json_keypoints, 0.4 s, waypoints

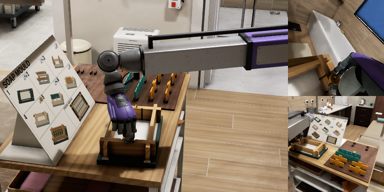R 781 125 82, 0 0 -100, -30 95 0, 19, tips 15 29 122, 24 64 123, 6 63 123, -8 28 67, -17 30 58. Base. Camera 880 1364 851, -11 -89 -45, -99 11 1
{"arm": {"points": [781.2, 125.0, 202.1, 786.9, 106.0, 82.2, 775.2, 143.7, 82.1], "thumb": [15.2, 28.8, 121.9], "index": [24.0, 63.6, 123.0], "middle": [6.0, 63.1, 122.9], "ring": [-8.1, 28.1, 67.3], "little": [-16.7, 30.4, 58.2]}, "base": [0.0, 0.0, 0.000]}

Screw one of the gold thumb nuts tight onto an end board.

{"arm": {"points": [780.2, 124.7, 202.1, 777.4, 113.3, 82.1, 784.2, 136.2, 82.1], "thumb": [17.0, 48.8, 114.8], "index": [22.6, 54.1, 120.8], "middle": [5.8, 55.0, 119.7], "ring": [-8.1, 28.2, 63.4], "little": [-16.7, 31.2, 56.6]}, "base": [0.0, 0.9, 0.000]}
